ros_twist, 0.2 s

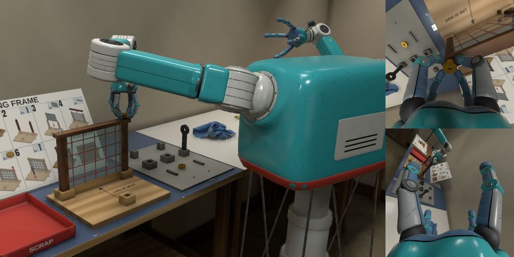R 496 -288 451, 10 99 -7, 99 -10 7, 126, tips 0 -73 123, 72 0 123, 0 72 123, -72 0 123. L 486 367 228, -1 1 -100, -58 82 1, 32, tips 0 23 124, 22 0 123, 0 -23 124, -22 0 124. Base. Camera -737 916 599, 79 -53 -30, -55 -84 4

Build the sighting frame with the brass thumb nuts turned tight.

right_twist: {linear: {x: 0.000, y: 0.000, z: 0.000}, angular: {x: 0.00, y: 0.00, z: 0.00}}
right_gripper: {position: 0.126}
right_thumb: {thumb_x: 0.000, thumb_y: 0.000, thumb_z: 0.000}
right_index: {index_x: 0.000, index_y: 0.000, index_z: 0.000}
right_middle: {middle_x: 0.000, middle_y: 0.000, middle_z: 0.000}
right_ring: {ring_x: 0.000, ring_y: 0.000, ring_z: 0.000}
left_twist: {linear: {x: 0.000, y: 0.000, z: 0.000}, angular: {x: 0.00, y: 0.00, z: 0.00}}
left_gripper: {position: 0.021}
left_thumb: {thumb_x: 0.000, thumb_y: -0.030, thumb_z: 0.000}
left_index: {index_x: -0.026, index_y: 0.000, index_z: 0.000}
left_middle: {middle_x: 0.000, middle_y: 0.031, middle_z: 0.000}
left_ring: {ring_x: 0.028, ring_y: 0.000, ring_z: 0.000}
cmd_vel: {linear: {x: 0.000, y: 0.000}, angular: {z: 0.00}}
